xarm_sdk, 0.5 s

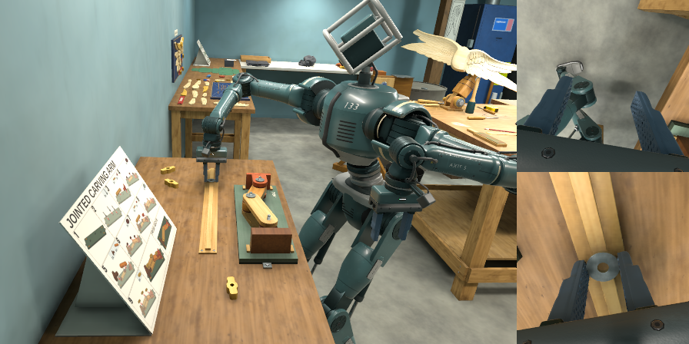R 435 -301 34, 0 0 -100, 92 -39 0, 30. L 272 420 157, 0 0 -100, 94 -34 0, 60. Base. Camera 957 973 631, -46 -80 -38, -88 47 6
right.set_servo_cartesian([434.8, -300.5, 33.7, -180.0, 0.0, 66.8])
right.set_gripper_position(236)
left.set_servo_cartesian([271.8, 420.2, 157.0, -179.9, 0.0, 69.9])
left.set_gripper_position(464)
base.move(0.0, 0.0, 0.0)

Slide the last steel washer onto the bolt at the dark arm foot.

right.set_servo_cartesian([433.8, -226.8, 101.5, -180.0, 0.0, 66.8])
right.set_gripper_position(7)
left.set_servo_cartesian([271.7, 420.3, 157.1, -180.0, 0.0, 69.9])
